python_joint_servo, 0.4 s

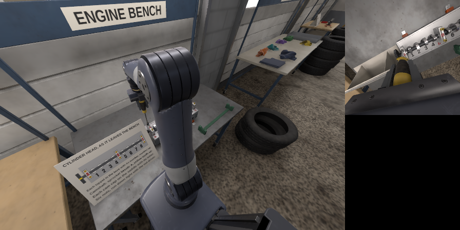R joints 11 20 84 0 76 2, 468 -78 326, 0 0 -100, -22 -98 0, 32. Torso joints 574. Base. Head -40 48. Camera 1 102 778, 51 -43 -74, -65 -76 0
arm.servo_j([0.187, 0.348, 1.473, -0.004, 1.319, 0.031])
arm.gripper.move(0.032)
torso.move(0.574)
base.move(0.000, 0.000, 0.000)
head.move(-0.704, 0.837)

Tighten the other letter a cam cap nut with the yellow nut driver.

arm.servo_j([0.190, 0.347, 1.473, 0.004, 1.320, 1.000])
arm.gripper.move(0.000)
head.move(-0.701, 0.837)
